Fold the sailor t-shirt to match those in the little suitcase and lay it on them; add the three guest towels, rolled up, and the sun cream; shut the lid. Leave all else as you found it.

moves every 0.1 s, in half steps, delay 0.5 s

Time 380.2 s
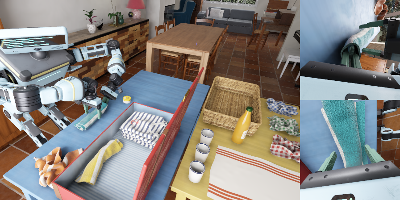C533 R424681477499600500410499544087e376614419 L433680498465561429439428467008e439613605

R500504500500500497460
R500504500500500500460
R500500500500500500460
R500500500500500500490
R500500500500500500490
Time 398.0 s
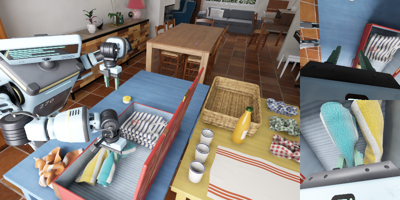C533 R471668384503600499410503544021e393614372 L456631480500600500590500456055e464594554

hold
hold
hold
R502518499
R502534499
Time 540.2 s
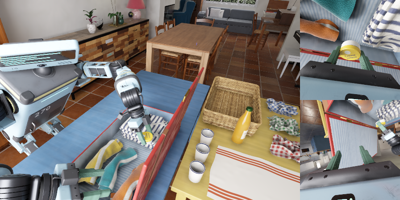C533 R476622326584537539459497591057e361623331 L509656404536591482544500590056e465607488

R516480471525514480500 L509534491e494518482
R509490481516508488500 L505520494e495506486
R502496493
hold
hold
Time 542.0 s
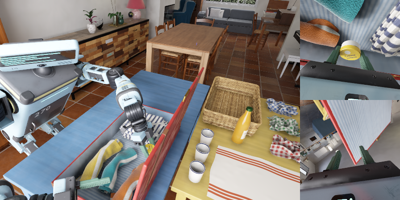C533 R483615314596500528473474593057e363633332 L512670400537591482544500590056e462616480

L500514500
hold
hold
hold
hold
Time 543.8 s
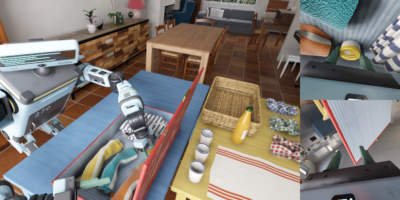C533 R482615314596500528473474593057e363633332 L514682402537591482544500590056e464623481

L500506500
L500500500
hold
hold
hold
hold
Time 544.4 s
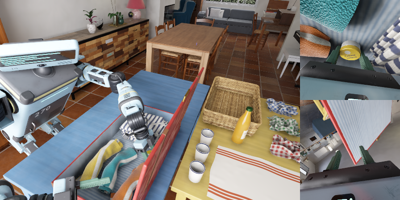C533 R482615314596500528473474593057e363633332 L514683402537591482544500590056e464623481

hold
L498500501500500500511
hold
L498500501
L497498500
L497494500
L498486501
L495470504
L491452504
L483434507
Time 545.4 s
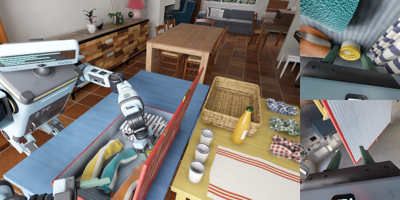C533 R482615314596500528473474593057e363633332 L514683402537591482544500590067e464623482

L477420512
Re500500500 L465414520e505442531
L452414525e507440537
L438418530e506444542
L430426536e504446546
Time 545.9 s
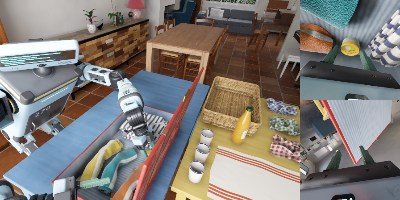C533 R483615314596500528473474593057e363633332 L513676402537591482544500590067e465619483

L423434541e502450543
L419436542e497450544
L416442541e494454539
L415446542e490454534
L411452545
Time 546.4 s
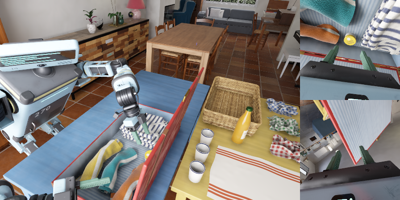C533 R482615314596500528473474593057e363633332 L502654408537591482544500590067e466605493

L417460543
L449478525
L481494509
hold
hold
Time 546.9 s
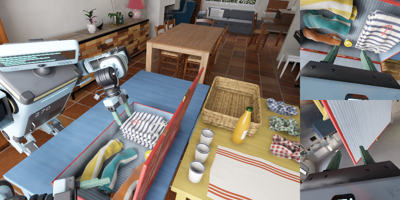C533 R482615314596500528473474593057e363633332 L477635420537591482544500590067e465589507

R508500501 L488502501487500509466
R518500504 L478502504472500516500
R523500508 L476504508467500519500
R522498506 L475506506467500519500
R521500502 L474504504467500519500e515530558
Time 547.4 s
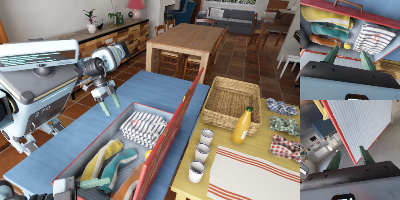C533 R483615314596500528473474593057e363633332 L468631424537591482544500590067e464587509

R521500502 L474504504465500520500
R521500505499500498500 L475506506465500520500
R521498505 L475504506466500518500
R520500503 L475504506466500518500
R518500504 L474504504467500519500
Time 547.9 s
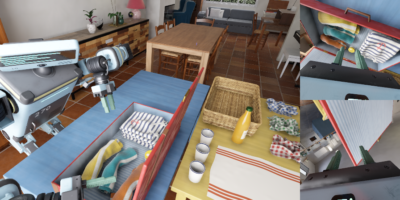C533 R487615315596500528473474593057e367633333 L463632425525589461542526587033e469593520

R516502505 L476508505467502519500e502546553
R516500505 L476512505465502520500
R516500505 L476514508465500520500
R516500505 L476512508467500519500
R515498504 L478512507467500519500
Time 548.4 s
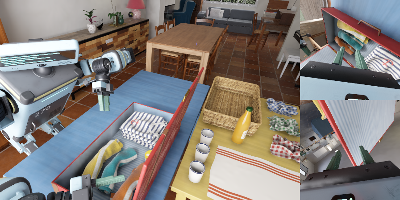C533 R493615316596500528473475593057e374632337 L455633427510573432533562571033e472607538

R517500503 L478512507464500519500
R518500504 L478512507464500519500
R516500505 L478512507467500519500
R515500504 L478512507467500519500
R515500504 L479510505467500516500
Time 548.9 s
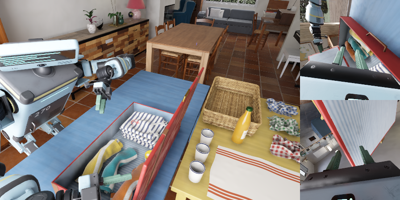C533 R497615318596500528473474593057e379631339 L448636428499548412520586547033e471622550

R510500503 L488506504480500510500
L497502502
hold
hold
hold
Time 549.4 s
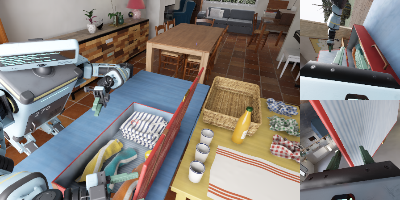C533 R501615319596500528473474593057e384630342 L443639430494520402505598520033e467640557

hold
hold
R502498499
hold
hold
hold
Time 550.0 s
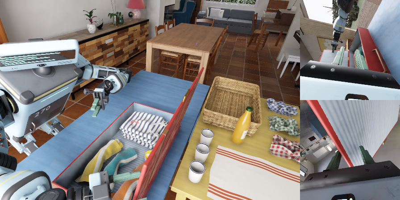C533 R502615319596500528473474593057e385629343 L441640431493511401501599511033e464648558

R499500498500500500483
R499502498
R498502501
R496502505497500500500
R494502505494500499500
R492502506492498499500
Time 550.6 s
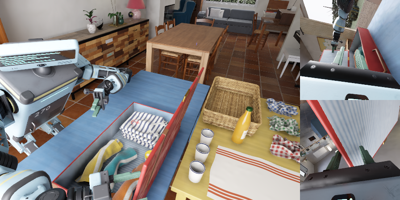C533 R503615319596500528473474593050e385629343 L441640431493511401501599511033e464648558

R491502509490498500500
R491502509489498498500
R491502509490498497500
R490502507490498497500
R490502507490498497500
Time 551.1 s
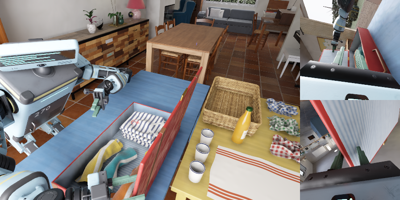C533 R501615319596499528473478594041e384630342 L441640431493511401501599511033e464648558

R492502506492498499500
hold
R500500503
hold
R500500500
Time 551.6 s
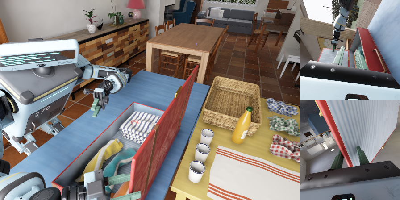C533 R499615321596500530471488595040e380632340 L441640431493511401501599511033e464648558

R497500502496498498500
R490500507492498496500
R487500509489496495500
R486500508488496497500
R486500508488496497500
R486500508489496495500
R485502506489496495500
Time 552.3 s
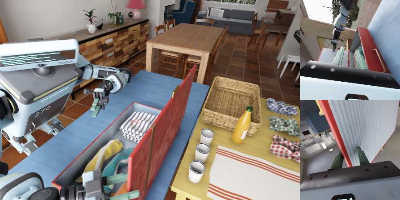C533 R498615321595500531469492595040e379632339 L441640431493511401501599511033e464648558

R485502506488496497500
R485502506486496495500
R483502507488494494500
R483504507488494494500
R484504509486494495500
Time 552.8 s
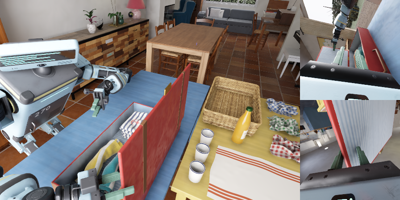C533 R494615324594500534466503594040e375634337 L441640431493511401501599511033e464648558

R481506509486494495500
R479506508485492493500
R479506508487492492500
R480506510487492492500
R480508510486492495500
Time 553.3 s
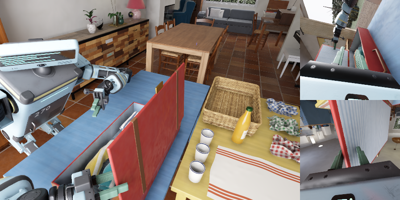C533 R489616326592500539462517591040e371637336 L441640431493511401501599511033e464648558

R480508510488492494500e488502494
R479508508487492492500
R477510509487490492500
R479510508487490492500
R479512508487490492500
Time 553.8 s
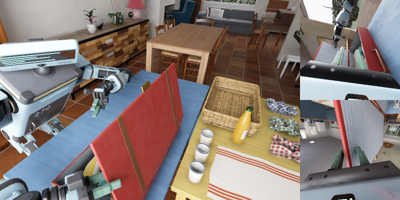C533 R484618328590500544458530585040e368640335 L441640431493511401501599511033e464648558

R479512508487492492500
R480510507490492493500
R483508507492492493500
R486508505494494495500
R492504503495498496500
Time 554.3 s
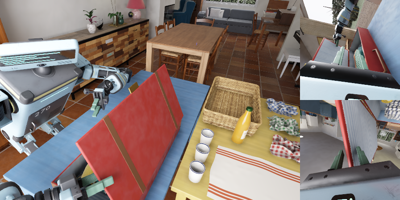C533 R478620331585500552453544577040e364641334 L441640431493511401501599511033e464648558

hold
R500500500
hold
hold
R496502501499498498500
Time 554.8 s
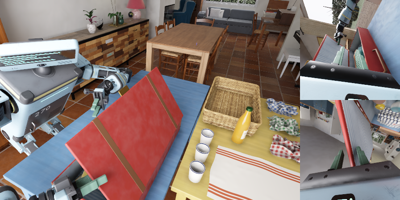C533 R473623333581500559451554568040e362644334 L441640431493511401501599511033e464648558

R491506501495494496500
R488508504494494495500
R485510506492494493500
R480514507490492490500
R479516508487492489500
R479518508487490489500
R478520507489490488500e489506498
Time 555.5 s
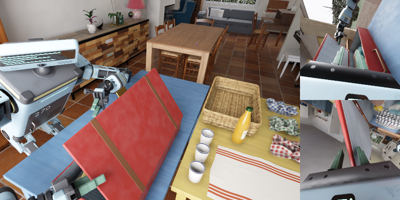C533 R471624334579500561450557565040e361645334 L441640431493511401501599511033e464648558

R479520505489492488500
R480520507489492488500
R480520507489492488500
R481522509489492488500e499526508
R482522506489492488500
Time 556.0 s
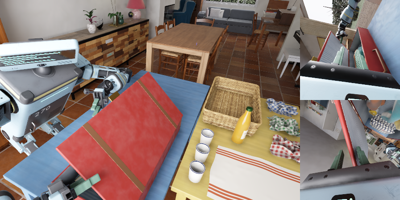C533 R466628336574500567451568554040e359648334 L441640431493511401501599511033e464648558

R482522506488492487500
R484520505489494485500
R486522505492494489500
R488520504492494489500
R488520504492496489500
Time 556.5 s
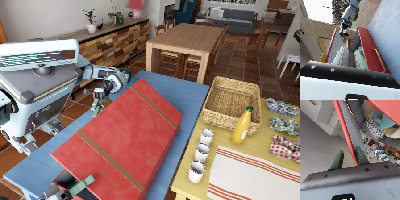C533 R461634338569500572455578544040e357652334 L441640431493511401501599511033e464648558

R491518504493498490500
R492516503494498492500
R492512503494498492500
R494512502494498492500
R494510502495498494500
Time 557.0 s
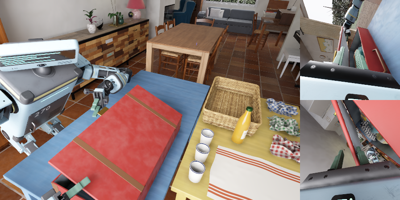C533 R457640339565500576462586533040e356656336 L441640431493511401501599511033e464648558

R496510501496500495500e502514506
Re503514508
hold
hold
L510502490498494501500
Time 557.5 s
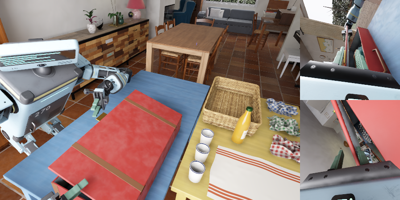C533 R455645340563500578469592525040e355659337 L441640431493511401501599511033e464648558

L519504479497488500500
L524504472497486500500
L526502471500486500500
L523502473500488500500
L519502479500490500500
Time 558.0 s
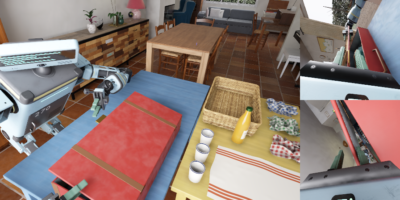C533 R454646341563500577470592524040e355661338 L441640431493511401501599511033e464648558

L517500485
L513500491
L506500495
hold
hold
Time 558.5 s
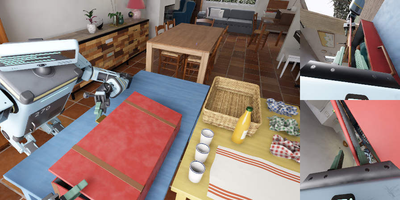C533 R454646341563500577470592524040e355661338 L448642423505510401500599510033e465657548

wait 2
L498500501500498500485
hold
L500498500
L500496500
L500496500
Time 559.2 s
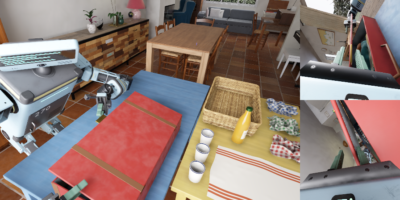C533 R454646341563500577470592524040e355661338 L450641421507510401499599510033e465657547

hold
L500496500
hold
hold
hold
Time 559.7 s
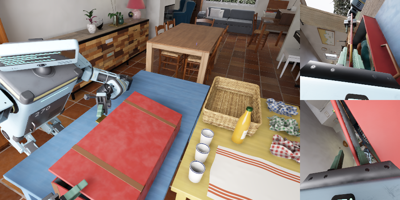C533 R454646341563500577470592524040e355661338 L450641421507511401499599511019e465657547

R496504498
R494506495 L498500501
R489506488
R484504482
R476502470
R470500462
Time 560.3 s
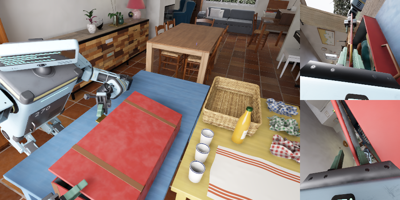C533 R454646340563500577471592524040e355661338 L450641421507511401499599511019e465656547

R462496458 L498502501
R456492460 L498504501500502500500
R449486468e475498493 L497510502503502500500
R446484480 L497514502506500501500e502492503
R442482492 L497518502506500501500e502494503
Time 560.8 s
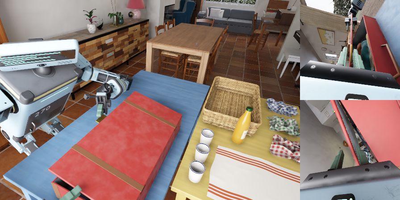C533 R449647334563500577471592524040e353660337 L450641421507511401499599511019e465657547

R438478503e447512499 L494520502507500500500e501496502
R433476514 L494524502507500500500
R433478520e436514507 L496524501507500500500
R432480525e437518512 L497526502510500500500
R431482528e442522515 L497528502510500500500
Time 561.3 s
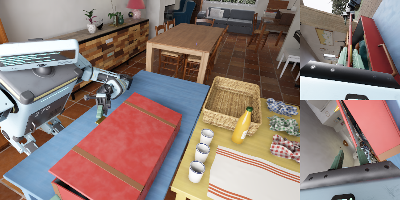C533 R435644327563500577470592524040e344659335 L449644422507514401499599514019e465656548

R436484527e449522518 L498526501507500500500
R441484528 L498524501507500500500
R449488525 L498522501508500501500
R455490520 L500520500506500501500
R466494515 L500518500506500501500
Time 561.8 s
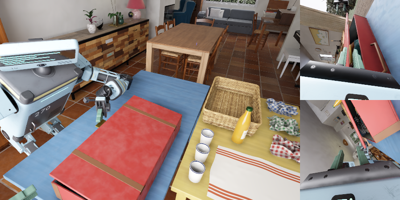C533 R419638332563500577470592524040e330662336 L448650422506521402499598521019e465656548

R478496511 L500514500
R488498507 L500510500504500499500
R491498504 L500510500
L500506500503500500500
L500504500
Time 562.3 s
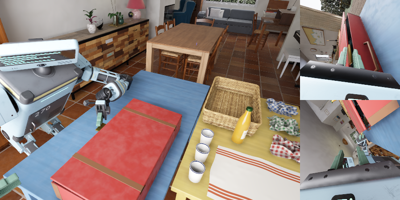C533 R404635338563500577470592524040e316666341 L447657423506527404498596527019e465656548

hold
hold
L502500499
hold
hold
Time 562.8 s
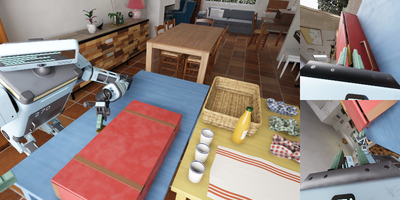C533 R402634340563500578470592524040e314668342 L447659423506530405498595530019e465656548

L502502499
L503504498502498499500
L503504498
L503504498
L502504499
L502504499
L502504499
L502504499
L500506500
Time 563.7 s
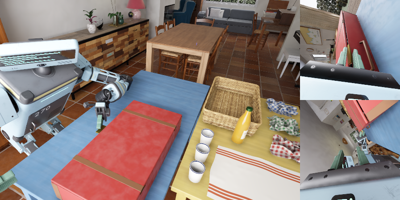C533 R402634339563500578470592524040e314667342 L447660423507531405498595531019e465657547

L500506500
L500504500
L500504500
L500506500
L500508500
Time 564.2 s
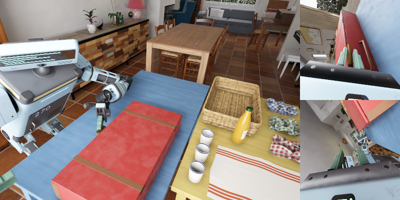C533 R402634339563500578470592524040e314667342 L448661422507531405498595531018e465658547

L500510500
hold
L500500500500500500500
hold
L500502500503500500500
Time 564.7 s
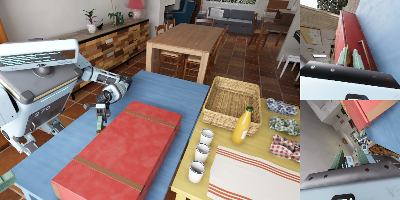C533 R402634339563500578470592524040e314667342 L448662422507530405498595530019e464658548

hold
hold
hold
hold
L501502502
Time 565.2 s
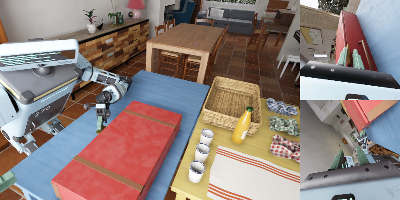C533 R402634339563500578470592524040e314667342 L448662422507529405498596529019e464659548

L501504502503500500500
L501506502
hold
L502508499
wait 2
L501510502
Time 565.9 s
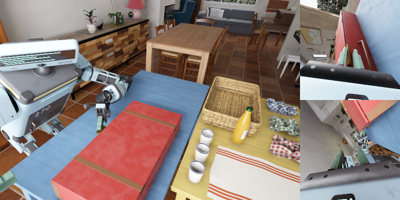C533 R402634339563500578470592524040e314667342 L448662423507531405498595531019e464658548

hold
L500512500
hold
L502514499
hold
hold
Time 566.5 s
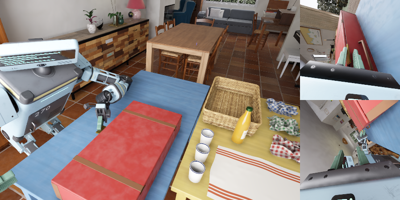C533 R402634339563500578470592524040e314667342 L448662423507530405498595530020e464659548

L501516502
hold
L503518500
hold
L503520500
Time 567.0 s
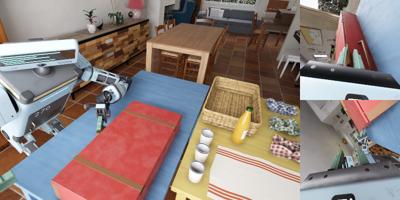C533 R402634340563500578470592524040e314667342 L448662423507529405498596529020e464659548

hold
hold
L503522500
hold
hold
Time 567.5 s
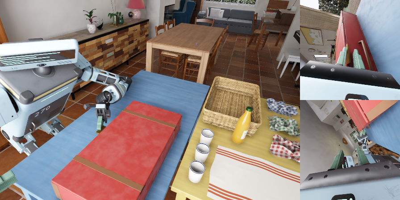C533 R401634340563500578470592524040e314667342 L448662423507529404498596529021e464659548

L502500499500500500500
hold
hold
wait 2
L500500500500500500500
hold
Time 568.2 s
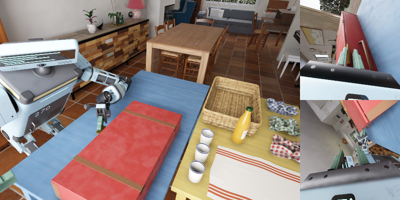C533 R402634339563500578470592524040e314667342 L448662423507527404499596527019e463660549

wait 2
R500500500500500500526 L500512500508500501531
L500522500514498502500
L500514503511498502500
L493498508
L486490518500504500500
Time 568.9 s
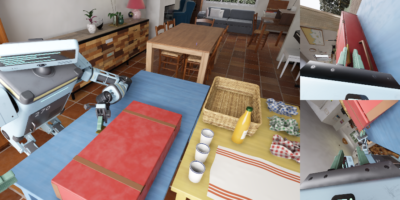C533 R402634339563500578470592524040e314667342 L448662423507527404499596527019e463660549

L479490525500508500500
L476484532500514500500
L477478539500518500500
L483466545501522502500
L490456547501526502500
